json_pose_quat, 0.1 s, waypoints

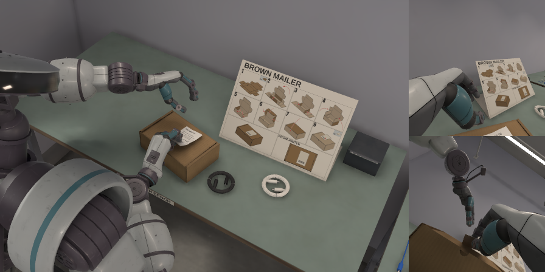R 635 -1 913, 89 3 -45, 45 1 89, 0, tips 22 50 153, 30 65 155, 6 67 153. L 766 28 975, 17 -61 -77, -94 14 -32, 37, tips 21 -29 153, 29 -87 154, 6 -87 154. Base. Camera -244 -621 2053, 60 34 -72, 53 -85 3
{"right": {"position": [0.635, -0.001, 0.913], "rotation": [0.364, 0.592, 0.612, 0.378], "gripper": 0.000, "thumb": [0.022, 0.050, 0.153], "index": [0.030, 0.065, 0.155], "middle": [0.006, 0.067, 0.153]}, "left": {"position": [0.766, 0.028, 0.975], "rotation": [0.128, 0.576, -0.745, 0.312], "gripper": 0.037, "thumb": [0.021, -0.029, 0.153], "index": [0.029, -0.087, 0.154], "middle": [0.006, -0.087, 0.154]}, "base": [0.000, 0.000, 0.000]}

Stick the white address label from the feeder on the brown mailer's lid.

{"right": {"position": [0.635, -0.002, 0.913], "thumb": [0.023, 0.058, 0.150], "index": [0.030, 0.058, 0.152], "middle": [0.006, 0.064, 0.151]}, "left": {"rotation": [0.127, 0.576, -0.744, 0.313], "gripper": 0.038, "thumb": [0.021, -0.028, 0.154], "index": [0.029, -0.086, 0.154]}}
